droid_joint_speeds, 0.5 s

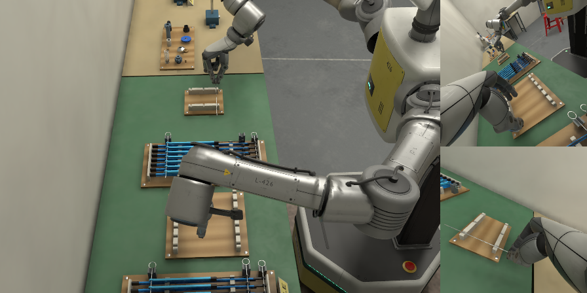R joints 62 73 -54 117 -118 67 -110, 584 -214 24, 1 20 -98, 100 -8 0, 0, tips 18 45 134, 18 55 135, 7 47 74, -11 45 66. L joints 84 77 -72 74 137 -88 -76, 633 424 126, 0 -1 -100, 5 100 -1, 49, tips 13 -18 134, 25 -84 136, 7 -84 136, -11 -44 71. Torso joints 503. Base. Camera 622 1062 1002, -3 -70 -71, -100 4 0

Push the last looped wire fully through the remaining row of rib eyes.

[0.06, 0.02, 0.04, 0.03, 0.07, 0.05, 0.01, 1.00, 0.000, 0.000, 0.000, 0.000, 0.000, 0.000, 0.000, 0.000, 0.000, 0.000, 0.000, 0.000, 0.00, 0.00, 0.00, 0.00, 0.00, 0.00, 0.00, 0.52, 0.000, 0.000, 0.000, 0.000, 0.000, 0.000, 0.000, 0.000, 0.000, 0.000, 0.000, 0.000, 0.000, 0.000, 0.000, 0.000]
